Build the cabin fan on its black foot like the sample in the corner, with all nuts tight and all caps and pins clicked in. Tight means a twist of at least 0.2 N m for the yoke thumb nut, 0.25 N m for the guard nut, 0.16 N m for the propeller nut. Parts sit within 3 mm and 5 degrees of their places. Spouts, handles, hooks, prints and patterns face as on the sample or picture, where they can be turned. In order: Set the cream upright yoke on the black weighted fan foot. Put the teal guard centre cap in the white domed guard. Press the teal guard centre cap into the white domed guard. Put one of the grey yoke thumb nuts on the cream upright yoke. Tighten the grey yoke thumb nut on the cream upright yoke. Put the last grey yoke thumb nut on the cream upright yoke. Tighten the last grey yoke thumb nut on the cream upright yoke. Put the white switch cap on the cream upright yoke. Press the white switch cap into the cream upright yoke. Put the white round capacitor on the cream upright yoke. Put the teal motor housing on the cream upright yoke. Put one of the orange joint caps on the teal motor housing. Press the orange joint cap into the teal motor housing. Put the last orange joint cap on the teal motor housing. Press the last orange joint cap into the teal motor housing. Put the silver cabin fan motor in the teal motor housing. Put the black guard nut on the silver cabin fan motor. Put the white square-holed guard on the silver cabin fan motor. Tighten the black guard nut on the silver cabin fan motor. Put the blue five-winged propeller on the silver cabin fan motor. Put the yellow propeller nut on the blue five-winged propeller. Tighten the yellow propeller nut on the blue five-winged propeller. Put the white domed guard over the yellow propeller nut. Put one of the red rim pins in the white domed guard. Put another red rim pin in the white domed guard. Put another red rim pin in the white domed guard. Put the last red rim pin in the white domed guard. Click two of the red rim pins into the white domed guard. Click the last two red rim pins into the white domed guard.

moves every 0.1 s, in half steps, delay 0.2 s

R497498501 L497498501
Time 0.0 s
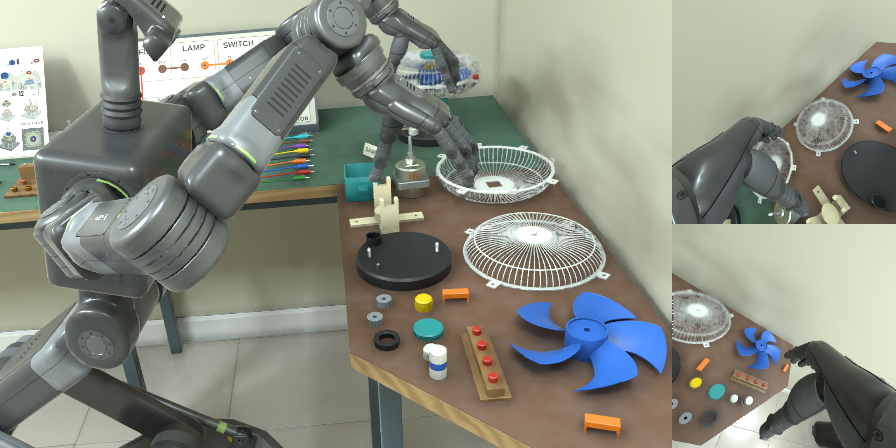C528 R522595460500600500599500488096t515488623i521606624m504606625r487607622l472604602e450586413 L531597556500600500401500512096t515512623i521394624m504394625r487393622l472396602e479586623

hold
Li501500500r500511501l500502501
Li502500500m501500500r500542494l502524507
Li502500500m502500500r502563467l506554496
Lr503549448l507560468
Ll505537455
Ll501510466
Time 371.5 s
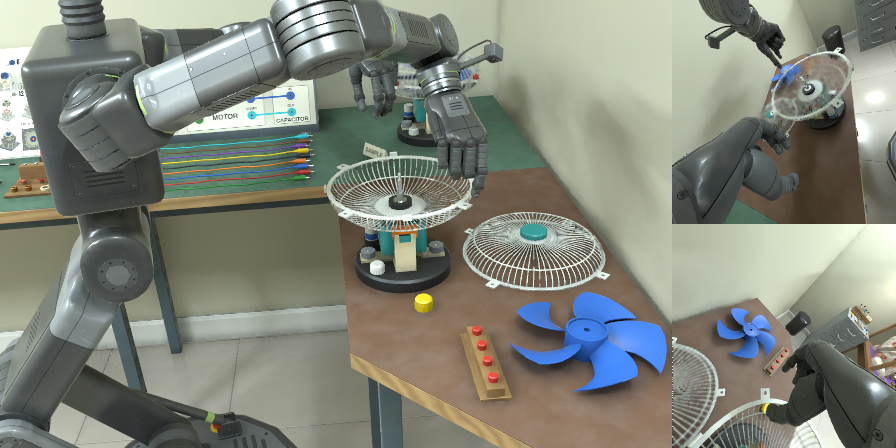C528 R547618496499600500533501406032t515514625i516578625m506544573r490540565l479539559e491549461 L511615585500600500441500580037t515479624i524428625m506427625r490460566l479461560e440595648

R572516423499472497500e499532455
R572522423499472497500e501538461
R568532426501472498500e501540465
R566542432501472498500e504552469
R560556438501472498500e505556476
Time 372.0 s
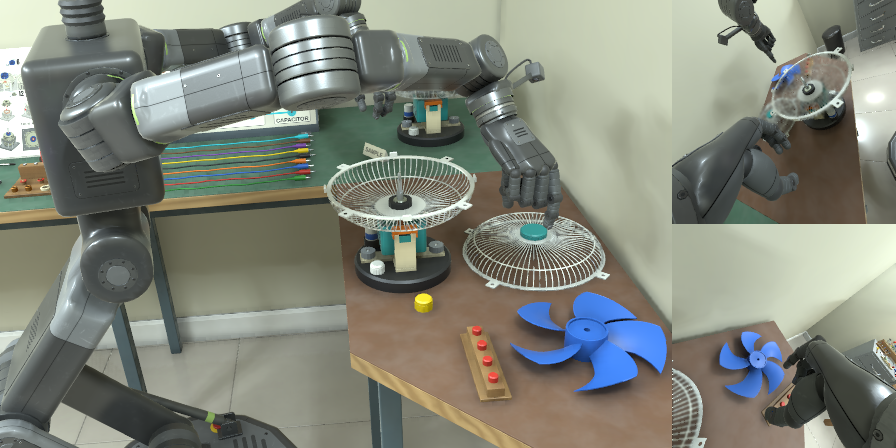C528 R566624476500600500556501417044t515507625i515587626m506544574r490540566l479539559e490557450 L511615585500600500441500580037t515479624i524428625m506427625r490460566l479461560e440595648

R553568443501472498500
R544582454499472497500
R534588465499472497500
R521590479501474498500
R512582488501478498500
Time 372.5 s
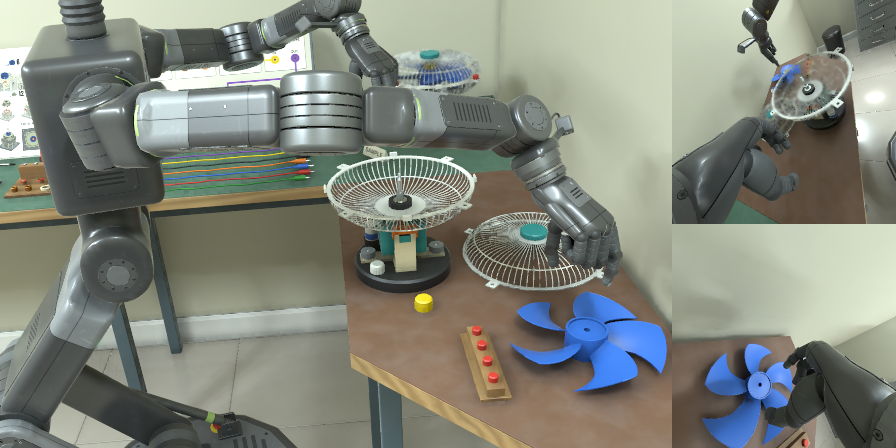C528 R579643461499600500575500434044t515507625i515587626m506544574r490540566l479539559e491571446 L511615585500600500441500580037t515479624i524428625m506427625r490460566l479461560e440595648

R504560497501484498500
R499536502501490498500
R496516503
hold
R497498501500500500500
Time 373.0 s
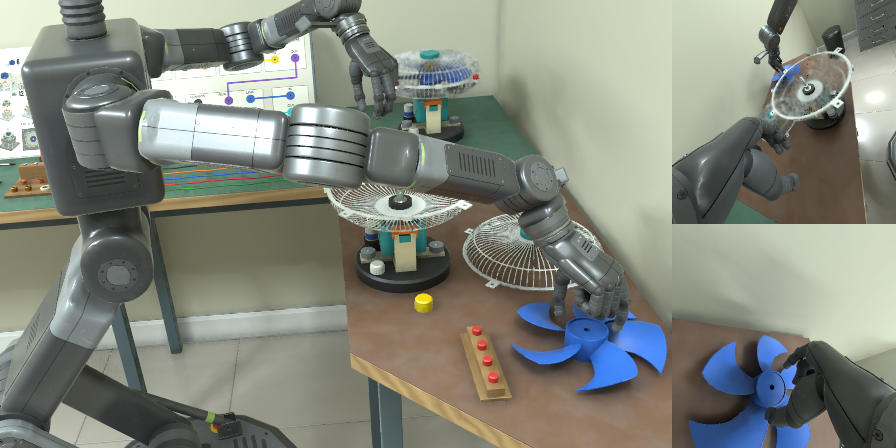C528 R581657459500600500583500444044t515507625i515587626m506544574r490540566l479539559e492578446 L511615585500600500441500580037t515479624i524428625m506427625r490460566l479461560e440595648

hold
hold
R498504504
R498514504500498500500
R498518504
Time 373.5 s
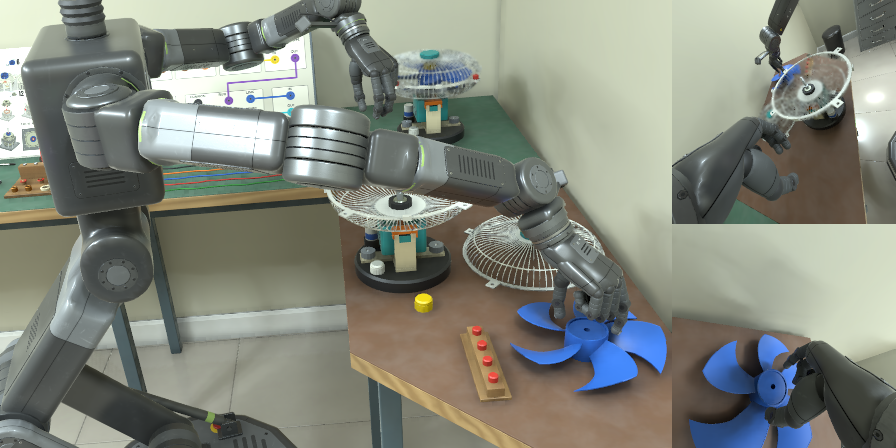C528 R581658459500600500583500444044t515507625i515587626m506544574r490540566l479539559e492579446 L511615585500600500441500580037t515479624i524428625m506427625r490460566l479461560e440595648

R498514504
R496508503
hold
R497498501
hold
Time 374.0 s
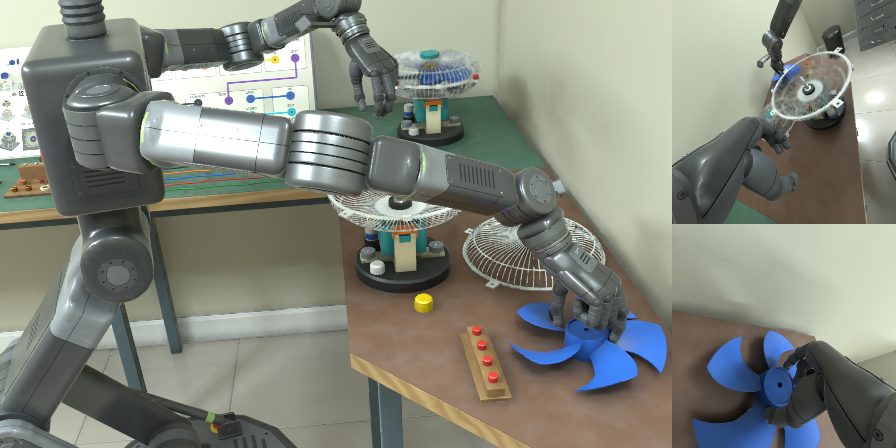C528 R581661460500600500583500445044t515507625i515587626m506544574r490540566l479539559e492581447 L511615585500600500441500580037t515479624i524428625m506427625r490460566l479461560e440595648

hold
hold
Rt499499500
R496496503
hold
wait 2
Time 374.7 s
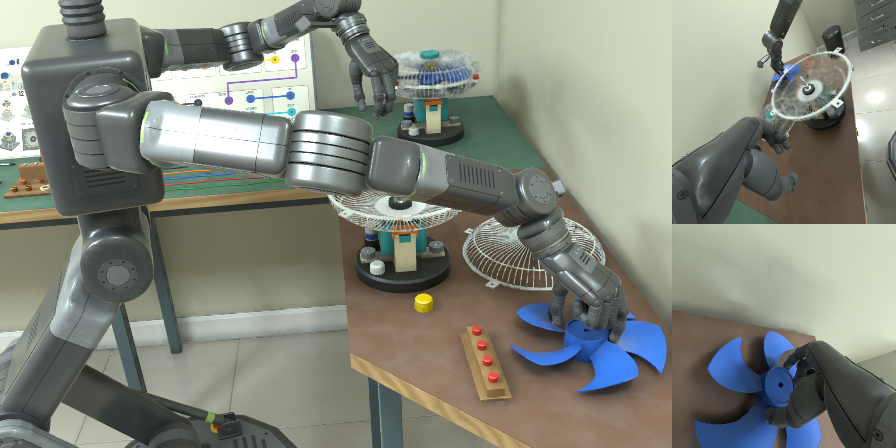C528 R581661460500600500583500445045t515506625i515587626m506544574r490540566l479539559e492581447 L511615585500600500441500580037t515479624i524428625m506427625r490460566l479461560e440595648

R498498499t501504500i500496500
R499500497498498499500
Ri500496500
Rt500504500i500496500
Ri500501500
Rt500504500
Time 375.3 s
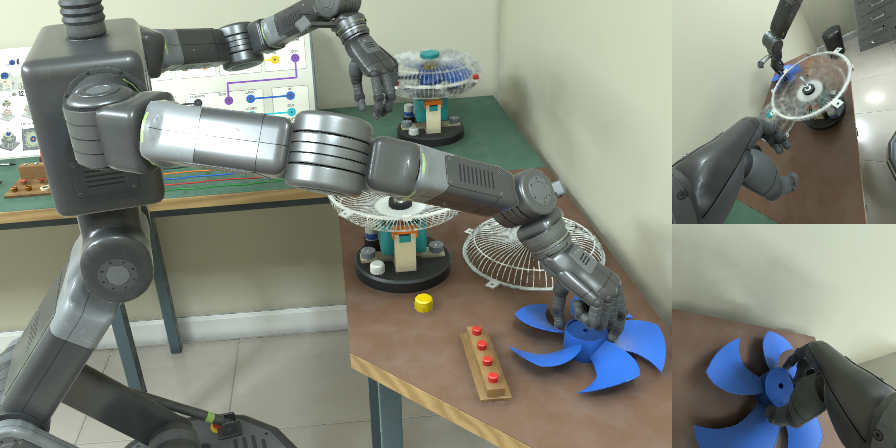C528 R581662460500600499584500446039t515509625i515582626m506544574r490540566l479539559e492581447 L511615585500600500441500580037t515479624i524428625m506427625r490460566l479461560e440595648

Ri500495500
Rt501511499i501486499m500500498r500500498l500500498
R498496499t501519498i502478497m500500497r500500497
R498490499t501521497i502479497m500500497l501500497
R497478501t501523496i501478496m500500497r500500497
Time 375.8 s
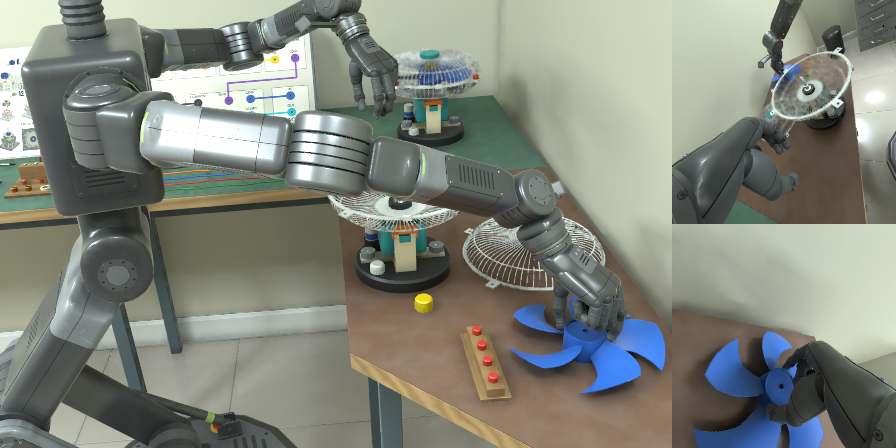C528 R581662460500600499584500446035t515512625i516580626m506544572r490540564l479540558e492581447 L511615585500600500441500580037t515479624i524428625m506427625r490460566l479461560e440595648

R495456502500494500500i501478496m500500497r500500497l501500498
R493432506500488500500t502523496m500500497r500500497l500500498
R486412511500482500500m500500497r500500497l500500498
R477402520500478500500
R470400530500476500500m500500497r500501497l500501498
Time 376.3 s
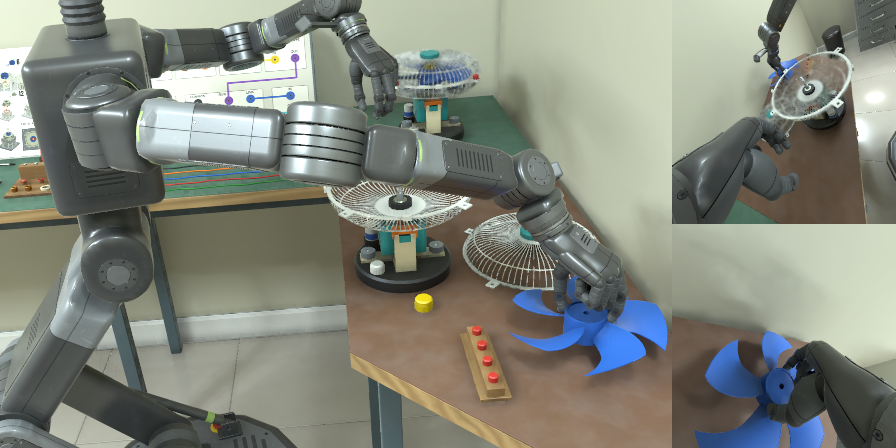C528 R580649461500600499588500452034t515513624i514580625m506544567r491540560l479540554e490574442 L511615585500600500441500580037t515479624i524428625m506427625r490460566l479461560e440595648

R461404539500478500500
R453410548502478501500m500500497l500501498e475452473
R446418554502476501500m500501498r499501499
R441426558500476500500
R437434563499478502500
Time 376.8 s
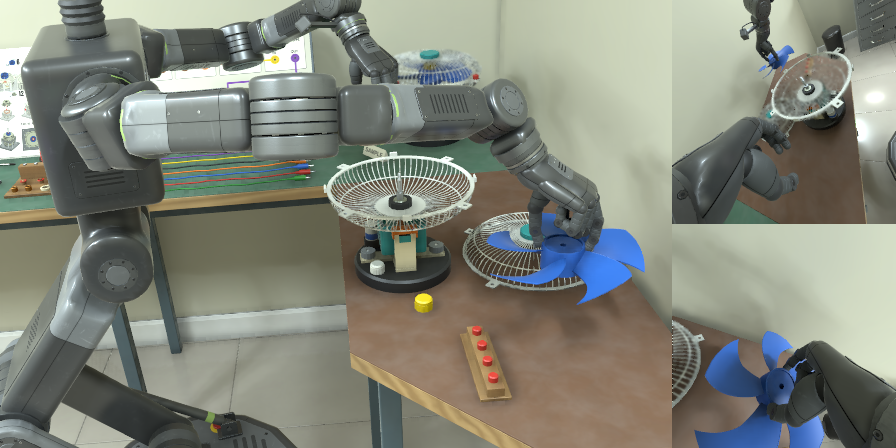C528 R571626472501600500596499471034t515513624i514580625m506544563r490541557l479541552e482562433 L511615585500600500441500580037t515479624i524428625m506427625r490460566l479461560e440595648

R433440566499478502500t501522496r500502499l500501499
R432446569500476500500
R428452572500476500500
R427458574502478501500
R425466575501478503500e498474513
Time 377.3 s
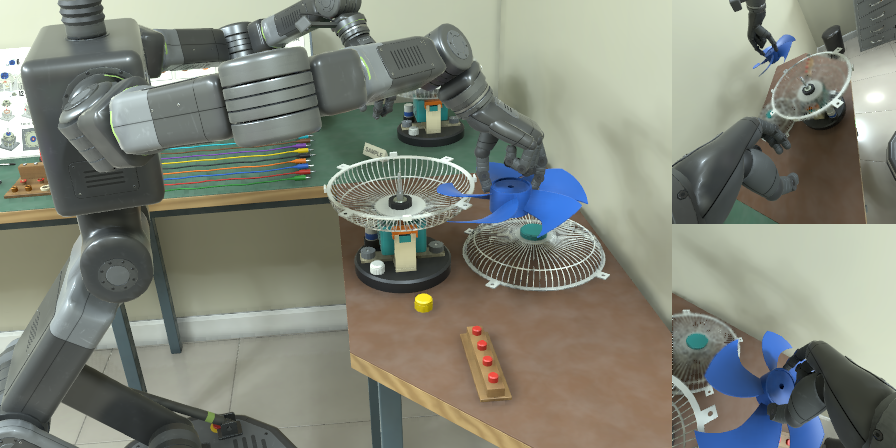C528 R554611489501600499600499492035t515513624i514580625m506545563r490543556l478542551e478555430 L511615585500600500441500580037t515479624i524428625m506427625r490460566l479461560e440595648

R424472577499476502500e499472515
R424480577500476500500
R424486577500478500500
R424494577500478500500
R424506577502476501500
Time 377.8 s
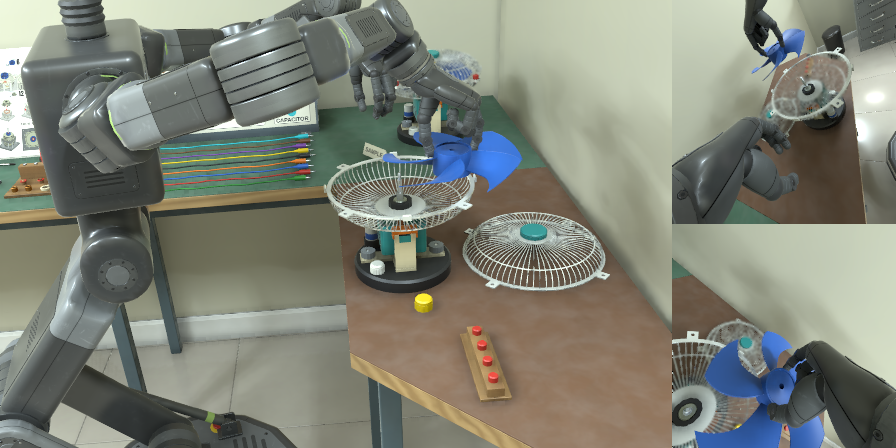C528 R535605510501600499599499513035t515513624i514580625m506545563r490543556l478542551e479550433 L511615585500600500441500580037t515479624i524428625m506427625r490460566l479461560e440595648

R430522569501478503500e516492532
R442538557499480502500e519498531
R462542537500484500500e517510524
R482536516e511514510
R495524502502496501500e505512503
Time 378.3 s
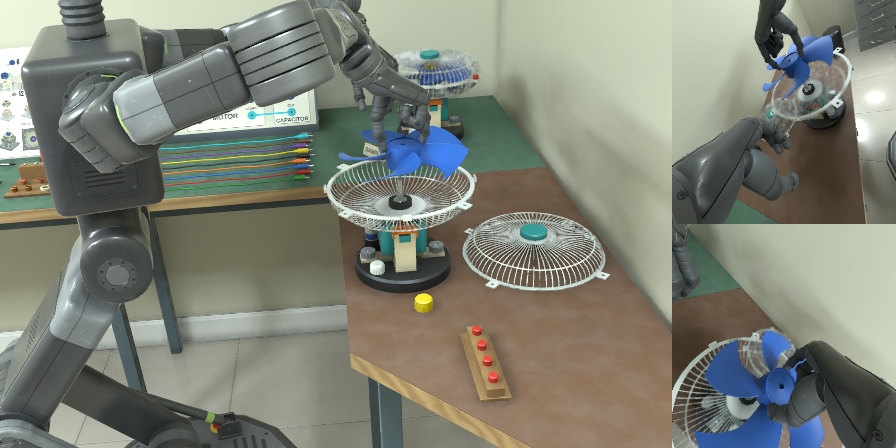C528 R520612526500600499595500531035t515513624i514580625m506545563r490543556l478542551e483549441 L511615585500600500441500580037t515479624i524428625m506427625r490460566l479461560e440595648

hold
hold
hold
hold
R497498501500502500500
R497500501500506500500
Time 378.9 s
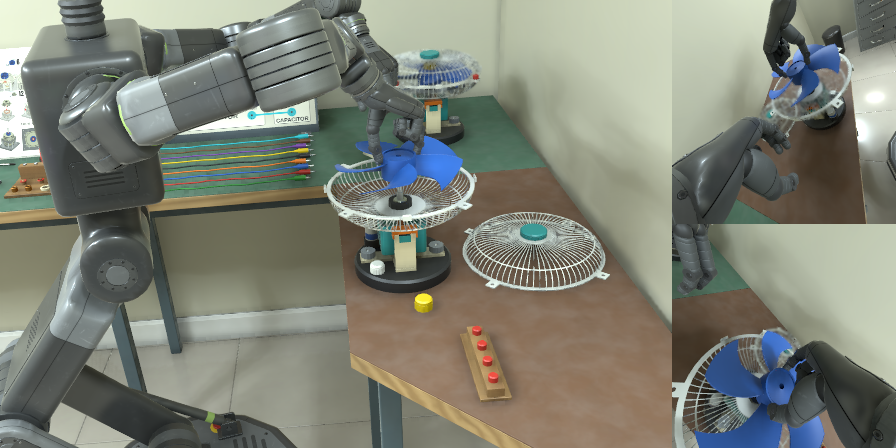C528 R519615527500600500595500533035t515513624i514580625m506545563r490543556l478542551e484550441 L511615585500600500441500580037t515479624i524428625m506427625r490460566l479461560e440595648

R499500502500510500500
R501502503500514500500
R501504503498512499500
R497508501
R498510499500502500500
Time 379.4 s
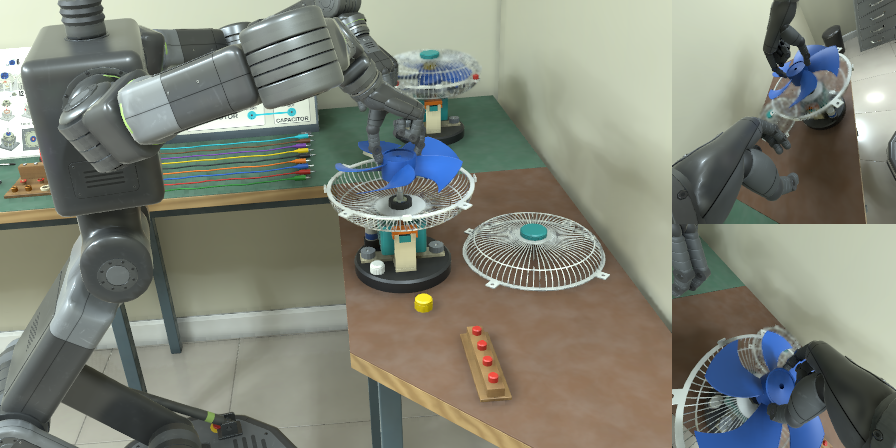C528 R520616527500600500597500525035t515513624i514580625m506545563r490543556l478542551e485550444 L511615585500600500441500580037t515479624i524428625m506427625r490460566l479461560e440595648

R498510499
R498510499
R496510498
R496510498
R498508499t500523496
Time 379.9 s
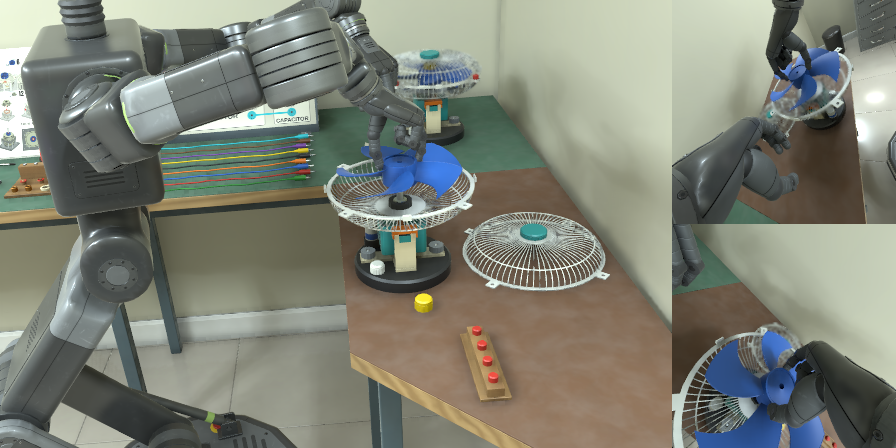C528 R520619527500600500597500523035t515513624i514580625m506545563r490543556l478542551e486551445 L511615585500600500441500580037t515479624i524428625m506427625r490460566l479461560e440595648

R498508499
R498510499
R498512499
R498510499
R498508499
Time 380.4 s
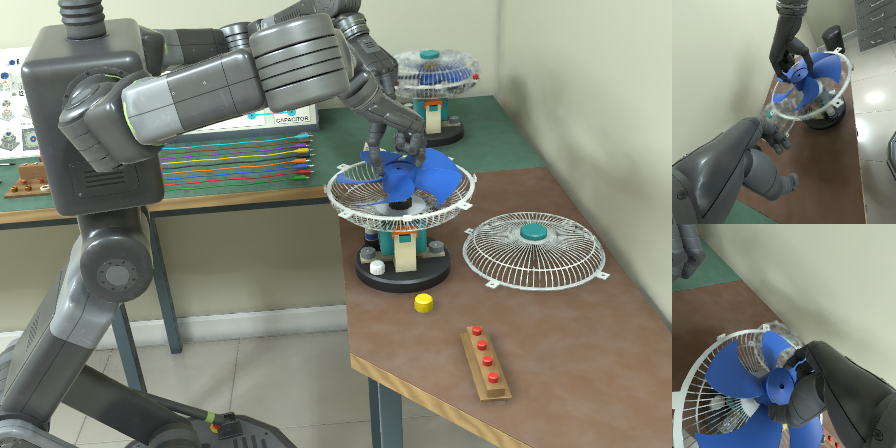C528 R520622527500600500597500523035t514513624i514580625m506545563r490543556l478542551e487553445 L511615585500600500441500580037t515479624i524428625m506427625r490460566l479461560e440595648

R498508499
R498510499
R498510499
R498510499
Rt502522497
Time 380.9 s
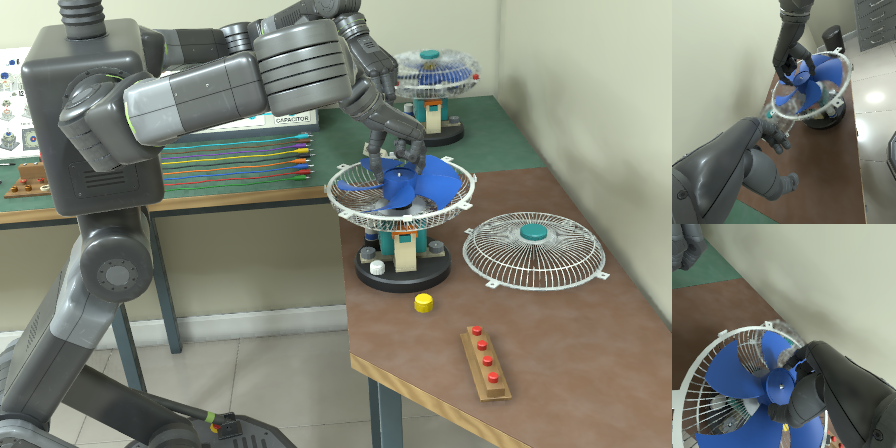C528 R520625527500600500597500523035t514513624i514580625m506545563r490543556l478542551e487555445 L511615585500600500441500580037t515479624i524428625m506427625r490460566l479461560e440595648

R498500499
R498498499
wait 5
Rt501513499i501487499
Rt500501500i500499500
Rt500499500i500501500
Rt500499500i500501500
Rt500498500i500502500
Rt500498500i500502500
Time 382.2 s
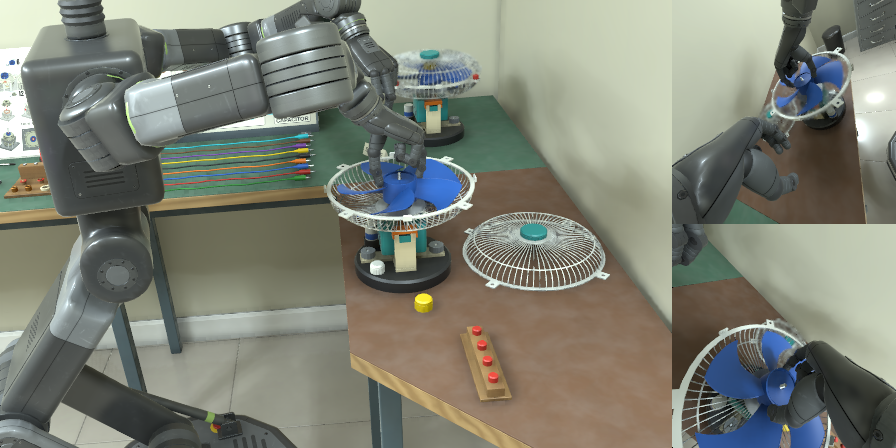C528 R520626527500600500597500523039t514510624i514582625m506545563r490543556l478542551e488555445 L511615585500600500441500580037t515479624i524428625m506427625r490460566l479461560e440595648

Rt500494500i500507500m500499504r500499502l500499501
Rt501495500m500500506r500498506l501498505
Ri501504500m500500506r500499504l500499504
Rt501499500m500500506r500497504l501498504
Rm500499505r500498504l501498503
Rl501499503
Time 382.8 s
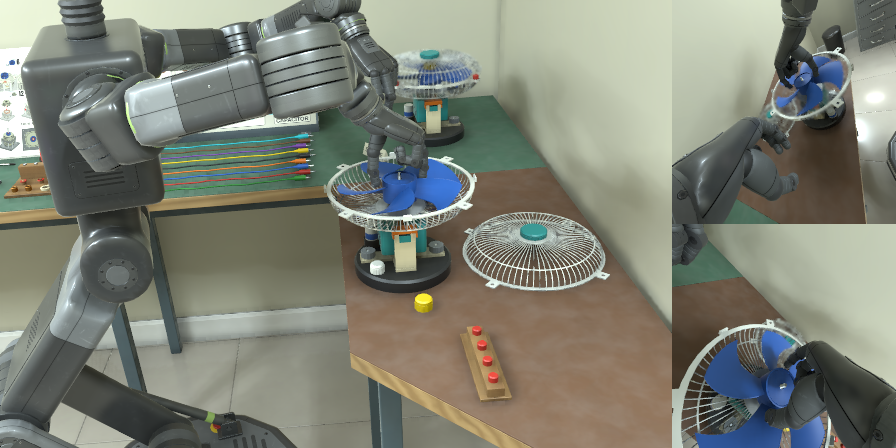C528 R520626527500600500597500523047t515504624i515589626m506544570r490541561l478540555e488555445 L511615585500600500441500580037t515479624i524428625m506427625r490460566l479461560e440595648

R498492499m500500502
R498484499r500500502l500500501
R498474495l500500501
R500468487r500501501l500500501
R502470481
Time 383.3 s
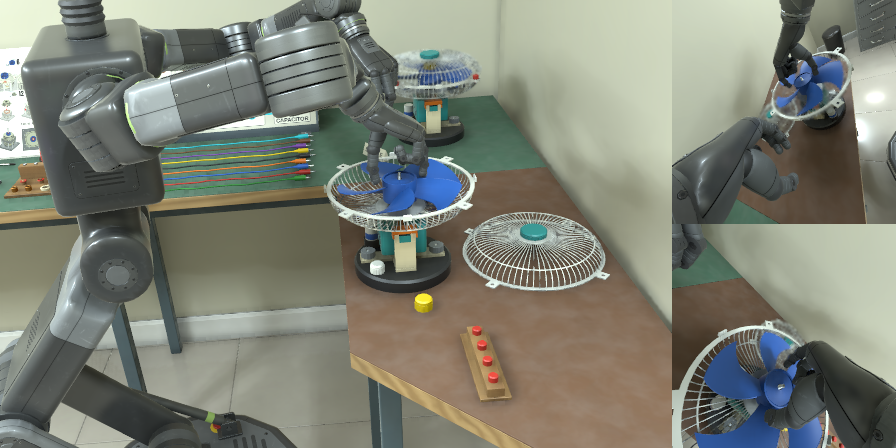C528 R520624527500600500597500523047t515504624i515589626m506544574r490539565l479538559e487554445 L511615585500600500441500580037t515479624i524428625m506427625r490460566l479461560e440595648

R503476479
R501486483
hold
R497496496
hold
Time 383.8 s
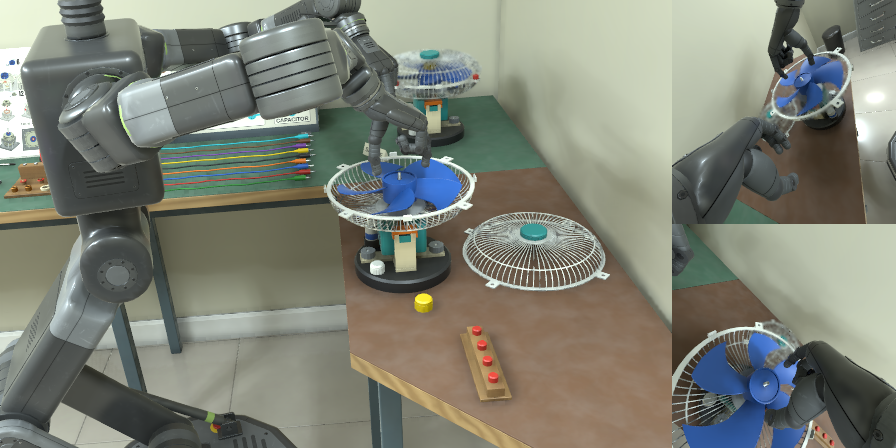C528 R520619523500600500597500523047t515504624i515589626m506544574r490540566l479539559e484553440 L511615585500600500441500580037t515479624i524428625m506427625r490460566l479461560e440595648

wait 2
Rt500499500i501502500m500500503
Rt500494500i503507500m499503520
Rt500488500i506512500m498522541
Rt500486499i506511500m499547545
Rt500490498i505509498m501550527
Ri503504499m502537508
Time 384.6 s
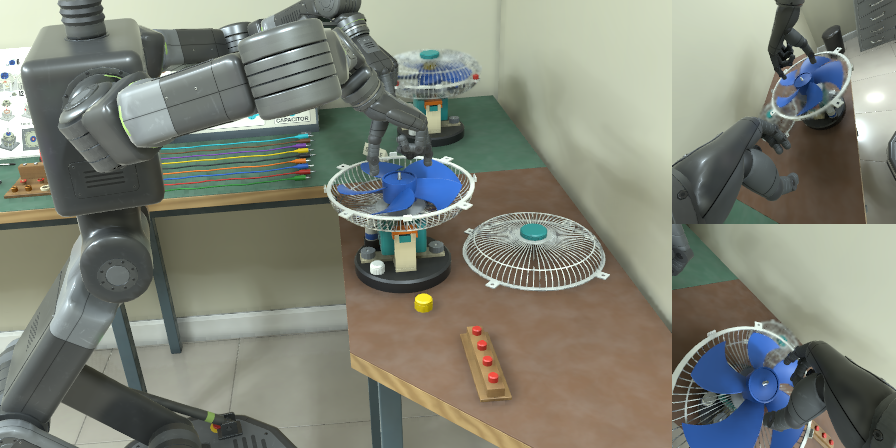C528 R520619523500600500597500523068t515495625i520600626m505555608r490540566l479539559e484552440 L511615585500600500441500580037t515479624i524428625m506427625r490460566l479461560e440595648

Rm501521500
hold
hold
hold
hold
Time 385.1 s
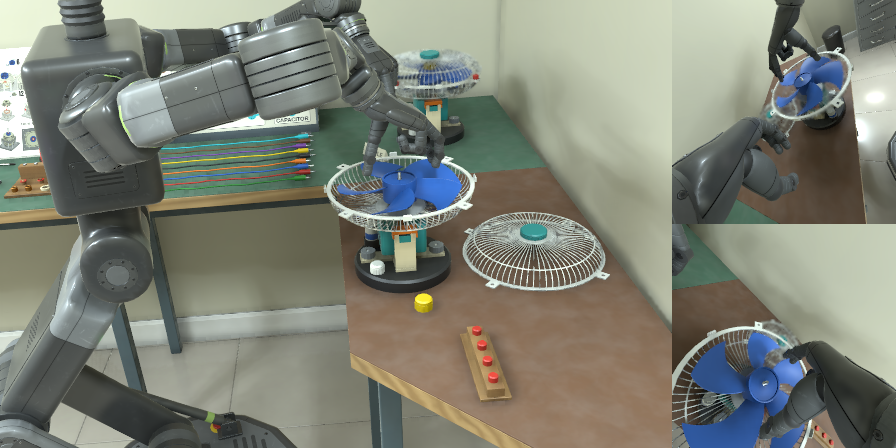C528 R520619523500600500597500523096t515488623i524606624m506606625r490540566l479539559e484553440 L511615585500600500441500580037t515479624i524428625m506427625r490460566l479461560e440595648

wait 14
R502494487501496498500t500510502i500496501m500495500
R507490472501492498500t500515502i500490501m500490500
R513484444500492500500t500516501i500488501m500488500
R519482418500494500500t500511500i500489500m500488500
R524488398500492500500t500510500i500490500m500488500
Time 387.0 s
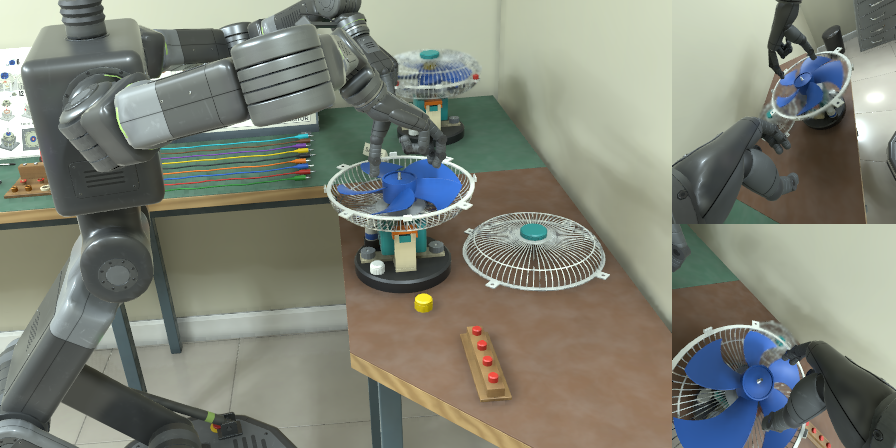C528 R522617517500600500596500527079t515502625i524595626m506597625r490540566l479539559e480554434 L511615585500600500441500580037t515479624i524428625m506427625r490460566l479461560e440595648

R525496390500488500500t500507500i500490500m500488500e433534413
R527516391500480500500t500507500i500489500m500488500e431542421
R526536399500470500500t500504500i500496500m500495500
R520564416500466500500t500503500i500495500m500496500
R513586440500466500500t500503500
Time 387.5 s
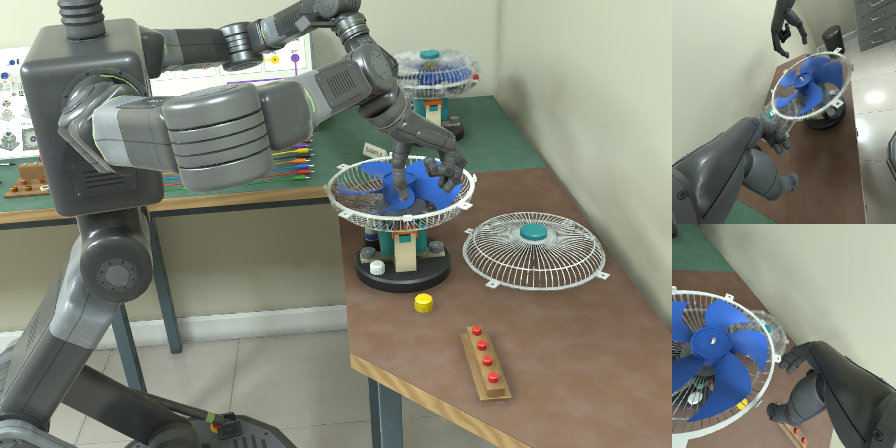C528 R528620490500600500591500541051t515514625i524580626m506579625r490540566l479539559e463564413 L511615585500600500441500580037t515479624i524428625m506427625r490460566l479461560e440595648

R506604468498470499500t500504499i500496499m500497499
R502610487499478497500t500501500i500499500m500499500
R500610500e522516515
R497606507500496500500t500499500i500501500
R491584529500490500500
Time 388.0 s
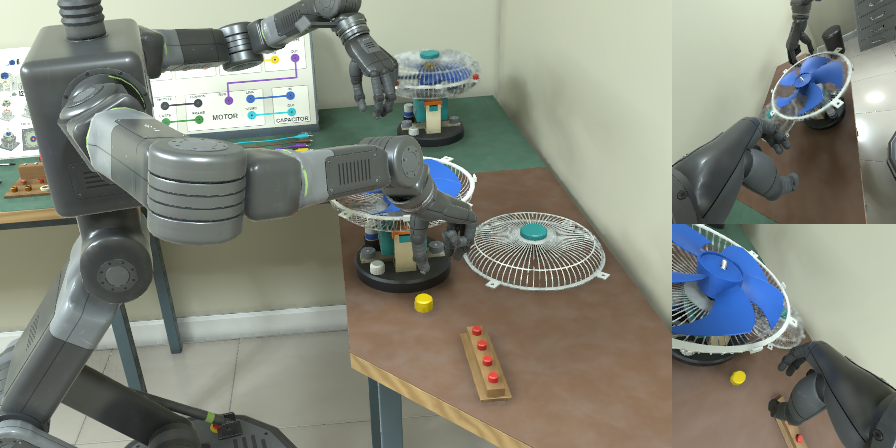C528 R530647481500600500580500560046t515516624i524577626m506577625r490540566l479539559e462573410 L511615585500600500441500580037t515479624i524428625m506427625r490460566l479461560e440595648

R485562546500482500500
R485534546501476498500
R488514534499478497500
R493502519501486498500
hold
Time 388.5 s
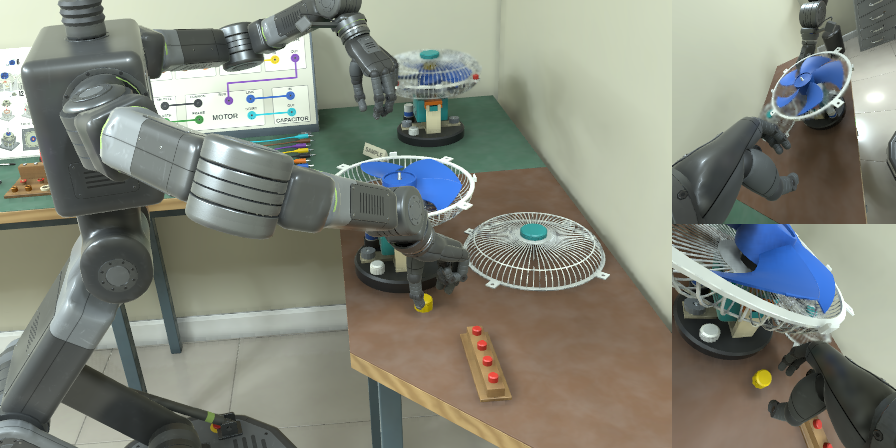C528 R528662490500600500570500572046t515516624i524577625m506577625r490540566l479539559e470575417 L511615585500600500441500580037t515479624i524428625m506427625r490460566l479461560e440595648

R497498501500500500500
hold
hold
hold
R496502505t500505500i500495500m500495500
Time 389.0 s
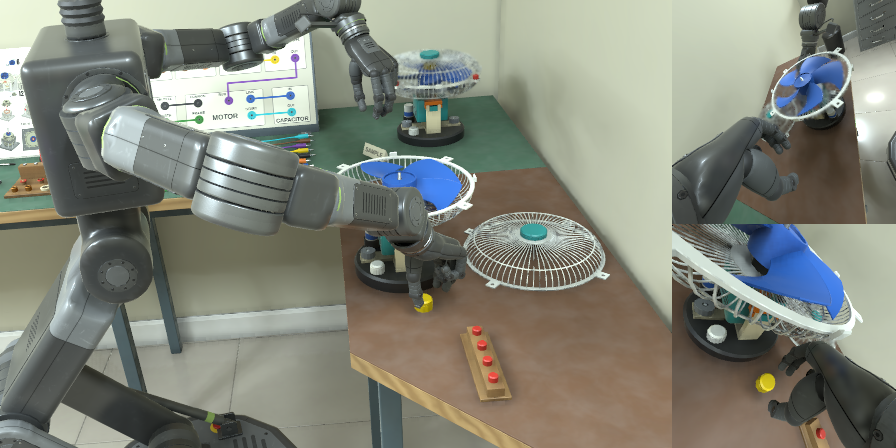C528 R528662491500600500568500573046t515516624i524577625m506577625r490540566l479539559e471575418 L511615585500600500441500580037t515479624i524428625m506427625r490460566l479461560e440595648

R492508507
R487516509t500505500i500495500m500495500
R485520513500498500500t500504500i500495500m500495500
R486518511t500504500i500495500m500495500
R489512508t500504500i500495500m500495500
Rt500504500i500495500m501495500
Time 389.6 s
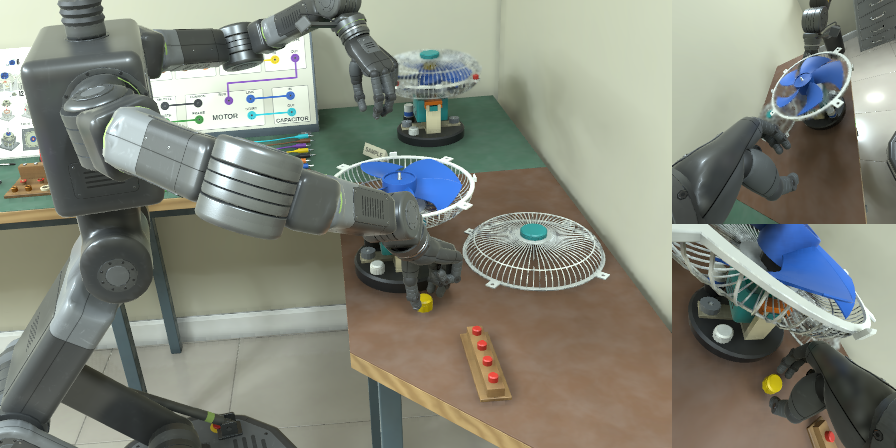C528 R526666493500600500567500574032t515522624i524570625m506570625r490540566l479539559e472577419 L511615585500600500441500580037t515479624i524428625m506427625r490460566l479461560e440595648

Rt500504500i500495500m501495500
Rt500499500i500495500m500498500
Rt500504499i500499499m500498499
Rt501512497i499497499m499496498r500500498l500501499
Rt502519495i499494498m500493497r500500497l501500497
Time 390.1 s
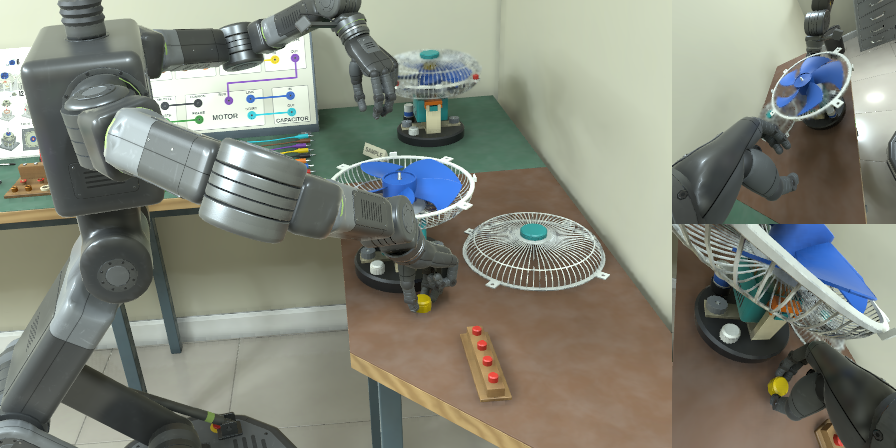C528 R525667493500600500567500574025t515524625i524564626m506565626r490540566l479539559e473578419 L511615585500600500441500580037t515479624i524428625m506427625r490460566l479461560e440595648

R499498502t502519495i499492498m500492497l501501497
R500496496t501518495i499490497m500491496r500500497
R501490485t501517495i498490497r500500497l500500498
R506478465500506500500l500500498
R509468444500514500500t501515496i498492497m499492497r500500497l500500498
